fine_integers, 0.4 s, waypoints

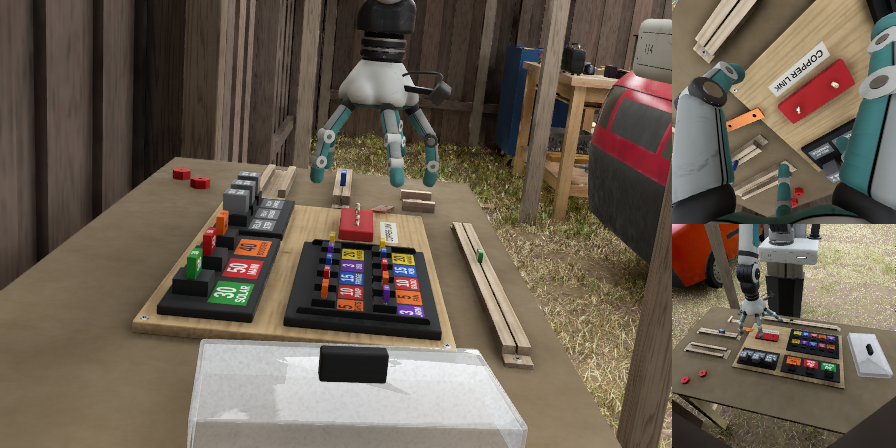R 522 -34 943, 0 0 -100, 100 -10 0, 147, tips 0 -79 147, 112 -37 129, 49 67 147, -49 67 147, -113 -37 129. Base. Camera 592 1028 1153, -3 -96 -26, -100 0 8
52223,-3397,94284,-23265,-21049,-5,14727,0,-7858,14717,11249,-3655,12884,4889,6747,14699,-4888,6710,14692,-11280,-3658,12907,0,0,0

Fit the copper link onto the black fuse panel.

51672,-5202,94112,-23500,-20628,-239,12148,0,-7056,14673,11260,-3649,12873,3834,5324,14692,-3828,5343,14687,-11244,-3681,12945,-1,3,0
